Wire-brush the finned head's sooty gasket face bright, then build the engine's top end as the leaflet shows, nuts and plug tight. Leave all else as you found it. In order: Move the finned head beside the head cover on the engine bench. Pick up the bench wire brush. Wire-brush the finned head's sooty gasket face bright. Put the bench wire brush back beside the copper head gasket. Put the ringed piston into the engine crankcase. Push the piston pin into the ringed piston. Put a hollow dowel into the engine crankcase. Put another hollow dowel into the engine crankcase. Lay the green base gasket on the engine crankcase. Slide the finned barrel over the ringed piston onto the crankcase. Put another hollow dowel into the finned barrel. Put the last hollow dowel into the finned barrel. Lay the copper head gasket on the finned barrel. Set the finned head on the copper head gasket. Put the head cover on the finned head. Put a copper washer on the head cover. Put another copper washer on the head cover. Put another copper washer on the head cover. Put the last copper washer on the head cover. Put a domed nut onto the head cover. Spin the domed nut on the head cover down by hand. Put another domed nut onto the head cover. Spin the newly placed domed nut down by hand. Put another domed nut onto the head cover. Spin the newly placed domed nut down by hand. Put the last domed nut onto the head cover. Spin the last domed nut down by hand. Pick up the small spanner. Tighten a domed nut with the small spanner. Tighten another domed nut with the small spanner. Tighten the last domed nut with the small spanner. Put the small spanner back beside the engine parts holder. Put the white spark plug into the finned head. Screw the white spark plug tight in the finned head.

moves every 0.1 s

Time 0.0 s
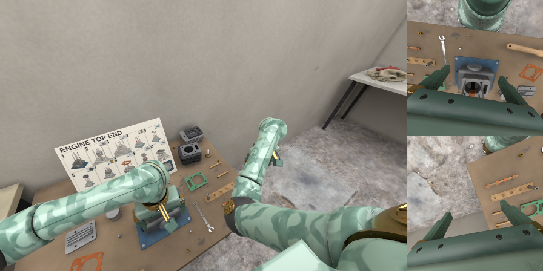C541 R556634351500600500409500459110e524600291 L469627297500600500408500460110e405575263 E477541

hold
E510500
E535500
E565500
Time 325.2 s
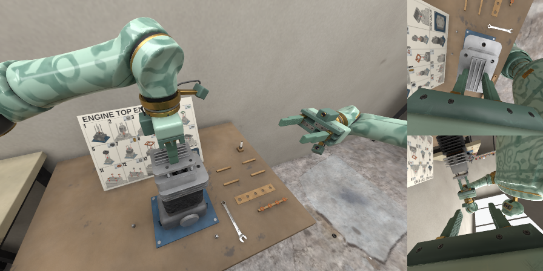C541 R553557324407487465536498407060e621540277 L480568311500600500536500407032e410528299 E500541

L501501500500504500500
L501502499
L501502499500499500500
L501502498500496500500
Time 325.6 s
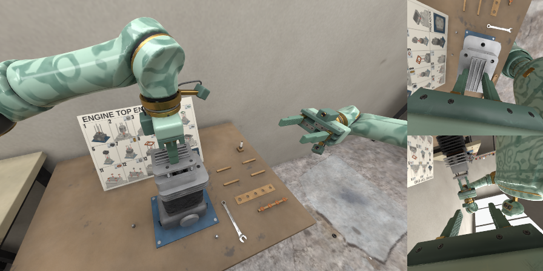C541 R553557324407487465536498407060e621540277 L481568311500600500535500406032e411527299 E500541

L501501498
L500501498500501500500
L500502498500504500500
hold
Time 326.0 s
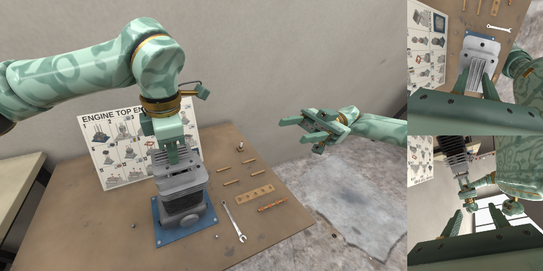C541 R553557324407487465536498407060e621540277 L481568311500600500534500406032e411527299 E500541

L499501499
hold
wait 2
L499500500499499500500
L499499500499498500500
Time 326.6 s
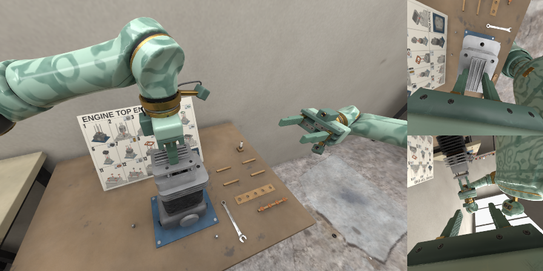C541 R553557324407487465536498407060e621540277 L480567311500600500533500406032e410527299 E500541

L498497501
L499496501500499500500
L500497500500499500500
L500498499
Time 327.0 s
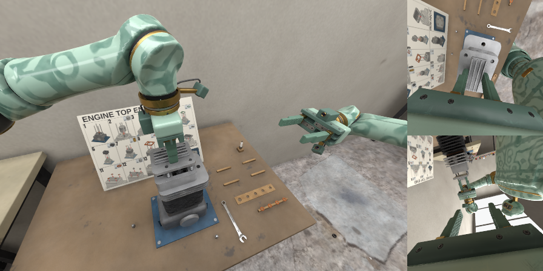C541 R553557324407487465536498407060e621540277 L480567311500600499535499407032e410527299 E500541

hold
hold
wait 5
L502498490
L505498480
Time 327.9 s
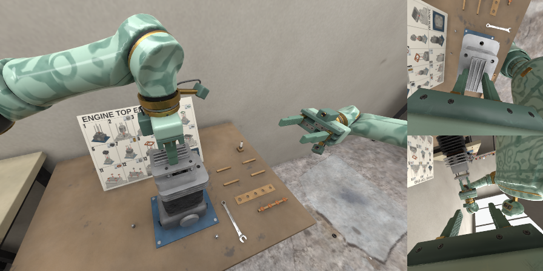C541 R553557324407487465536498407060e621540277 L481567309500600499536499407032e410527299 E500541

L508499470
L509499465
L508499466
L507499470
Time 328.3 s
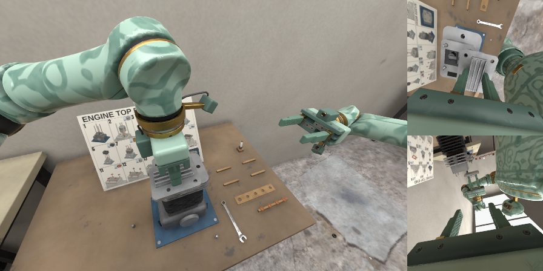C541 R553557324407487465536498407060e621540277 L484567296500600499536500407032e413528300 E500541

L506499476
L505499481
L503499487
L502499491
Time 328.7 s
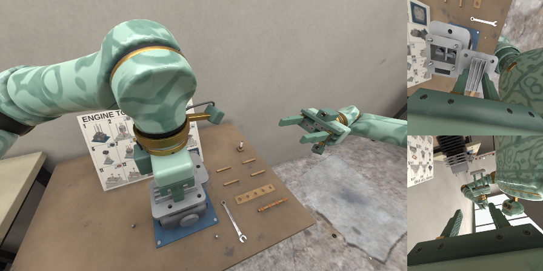C541 R553557324407487465536498407060e621540277 L486567289500600499536499407032e417529301 E500541

L501499494
L501499496
L501499497
hold
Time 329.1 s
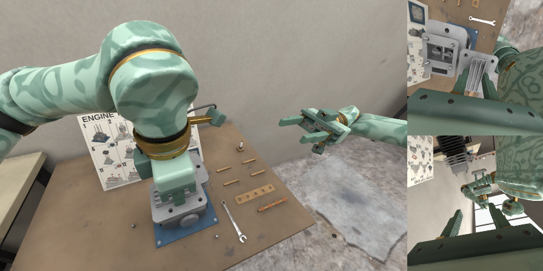C541 R553557324407487465536498407060e621540277 L486567287500600499536499407032e418529302 E500541

hold
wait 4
L497498507
L495497516e493500498
L493497524
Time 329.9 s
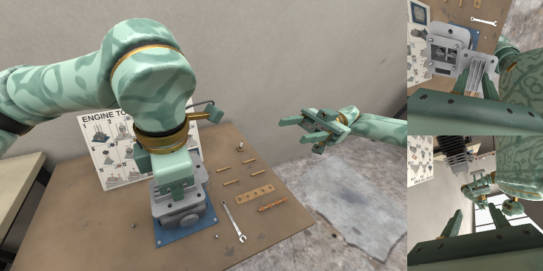C541 R553557324407487465536498407060e621540277 L485566290500600499536499407032e416529301 E500541

L492497529
L491496531501501500500
L491496530
L493497525
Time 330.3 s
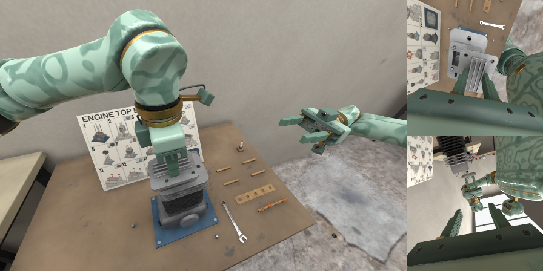C541 R553557324407487465536498407060e621540277 L482565303500600499535499406032e411527299 E500541

L495498518
L497498511
L498498506
L499498502
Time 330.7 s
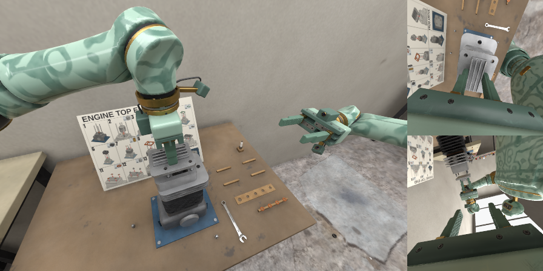C541 R553557324407487465536498407060e621540277 L480565309500600499535499406032e410526299 E500541

hold
hold
hold
L500500499
L500502499
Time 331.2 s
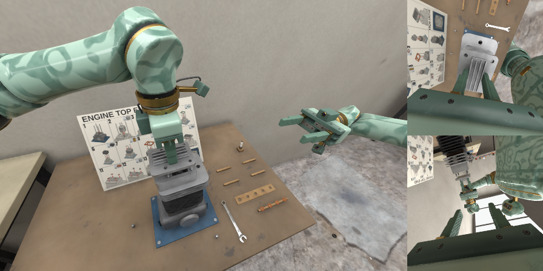C541 R553557324407487465536498407060e621540277 L480565309500600499535499406032e410525299 E500541

L500503499
L500503499
L500503499
L500503499
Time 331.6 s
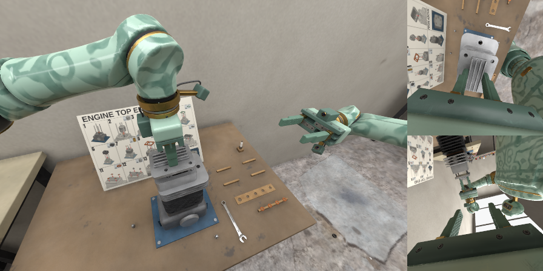C541 R553557324407487465536498407060e621540277 L480567309500600499535499406032e410527299 E500541

L500503500
L500502500
L500502499
L500503499
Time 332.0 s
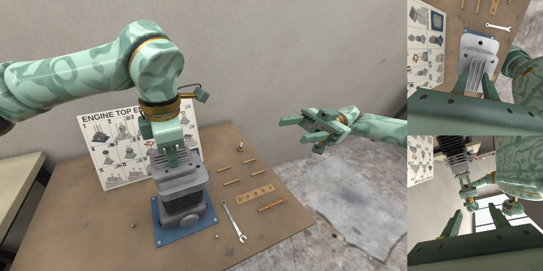C541 R553557324407487465536498407060e621540277 L480568309500600499535499406032e410528299 E500541

L500503499
L499502499
L499502499
L499503499
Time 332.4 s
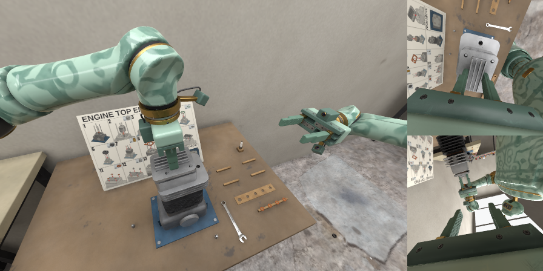C541 R553557324407487465536498407060e621540277 L480570309500600499535500406032e410529299 E500541

L500503500
L500503499
L500503499
L499503499
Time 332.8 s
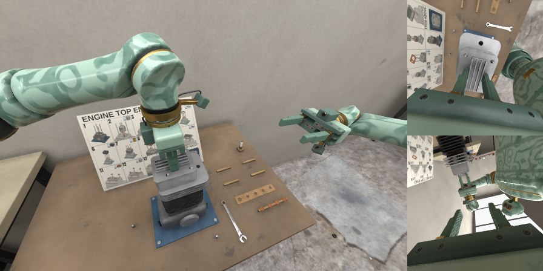C541 R553557324407487465536498407060e621540277 L480571309500600499535500406032e410530299 E500541

L500499499
hold
hold
hold
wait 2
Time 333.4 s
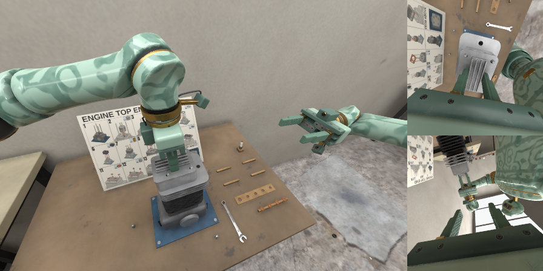C541 R553557324407487465536498407060e621540277 L481571309500600499535500406032e410530299 E500541

R500501496504495497500 L499498500500500500519
R500505493508489493489
R500516490513484490500
R501527488516481489487 L500499499
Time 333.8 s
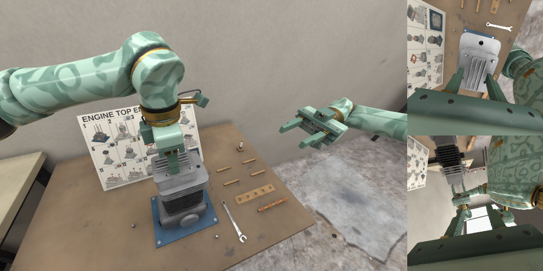C541 R553562320414502449551506414037e618539281 L480571309500600499535500406051e410529299 E500541

R503534488518478489500 L500493499
R504537488519476489488 L499484500501500500500
R505539488522475489500 L494474503503497498500
R507540489524474489500 L487467507506494495500
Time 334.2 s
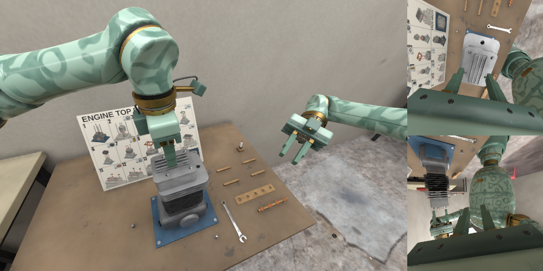C541 R555578315438532428579518441025e609539288 L479563310502600502538502407051e409526298 E500541

R508540491525474488500e486487511 L474467513512488490500
R507539493525474488500 L462471520517483485500
R506538494526475488500 L454473524519480481500
R506539495528476488500 L453474525519479479500
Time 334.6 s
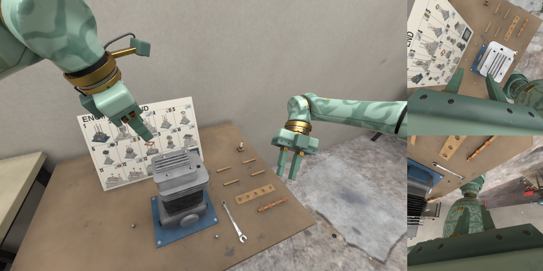C541 R558595312474566430597518482025e605534291 L463551319521594529561511421051e391527287 E500541

R505540496529477489500 L454474525517480478500
R502541496529478490500 L456475524516482477500
R498545496530480493500 L462479520513485480500
R494546496531482496500 L471483515510489484500
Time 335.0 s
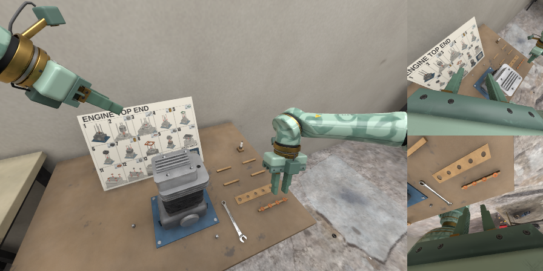C541 R559614310502592460598506518025e609535289 L446541328537576554580503440051e373536269 E500541

R491542496529486499500 L483489509506494490500
R489535496524489502500 L492494505503497495500
R490526496518493503500
R492519496513496503500
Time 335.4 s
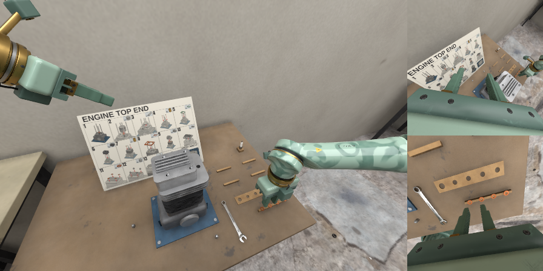C541 R555627309504599489595500532025e612541286 L442539330540571558583500444051e370538263 E500541

R495513497509497503500 L500500499
R496509498506498502500
R498505499503499502500
R499502499502500501500
